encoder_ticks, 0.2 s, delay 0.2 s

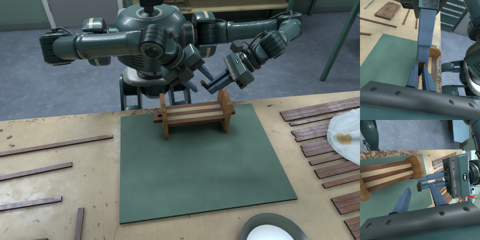R joints 117 11 -89 77 -43 68 64, 420 127 246, -13 63 -76, -1 77 64, 48. L joints 124 63 -104 104 -33 70 128, 415 162 217, 0 -77 -64, -100 0 0, 11. Torso joints 268. Base. Camera 1035 -25 735, -69 10 -72, 14 99 0
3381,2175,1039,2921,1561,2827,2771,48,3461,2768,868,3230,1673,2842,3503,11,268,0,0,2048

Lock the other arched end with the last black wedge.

3377,2170,1035,2925,1557,2818,2774,0,3461,2768,868,3230,1673,2842,3502,0,268,0,0,2048
